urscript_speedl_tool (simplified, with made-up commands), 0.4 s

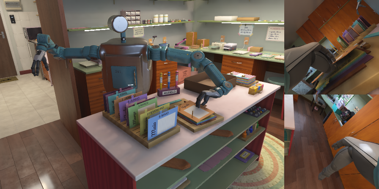R -668 336 1262, 0 100 0, -17 0 -99, 96, tips 15 -12 123, 21 106 124, 4 106 125. L 327 523 1069, -58 74 -35, 63 67 38, 8, tips 16 -34 124, 21 -57 125, 4 -58 125. Base. Camera 1385, -1 38 93, 100 3 0

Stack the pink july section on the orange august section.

right: speedl(in_tool([0.000, 0.000, 0.000, 0.00, 0.00, 0.00]), a=5)
right: rq_move(0)
right: set_thumb([0.000, 0.000, 0.000])
right: set_index([0.000, 0.000, 0.000])
right: set_middle([0.000, 0.000, 0.000])
left: speedl(in_tool([0.001, 0.009, -0.012, 0.00, 0.00, 0.00]), a=5)
left: rq_move(232)
left: set_thumb([0.000, -0.003, 0.000])
left: set_index([0.000, 0.000, 0.000])
left: set_middle([0.000, -0.003, 0.000])
set_base([0.000, 0.000, 0.000])
